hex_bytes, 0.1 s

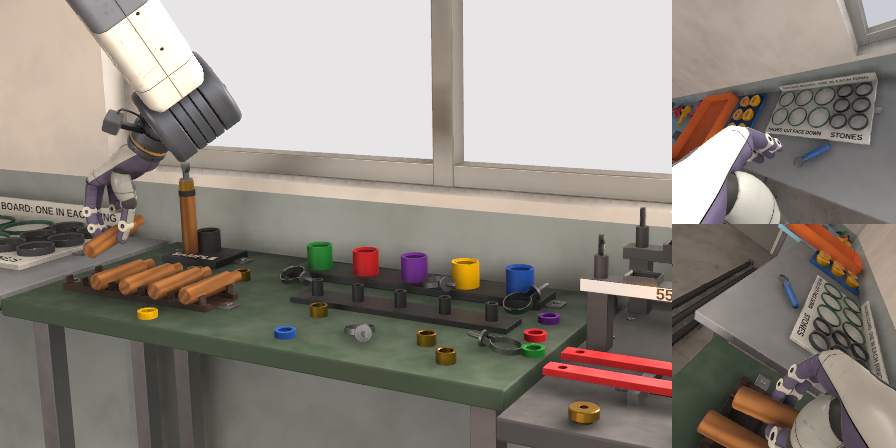R -344 342 1531, -5 99 -9, -85 0 53, 20, tips 15 28 124, 24 63 125, 6 63 125, -9 40 59, -21 39 54. L -619 72 1462, 0 100 0, 23 0 -97, 96, tips 15 12 123, 21 -106 124, 4 -106 125, -13 -107 122, -28 -104 102. Base. Camera 1220, -1 22 98, 100 3 0

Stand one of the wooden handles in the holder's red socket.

7987297C3807715801F25800800800800800800800800800800800800800800800800800800800800800000800800800800800800800800800800800800800800800800800800
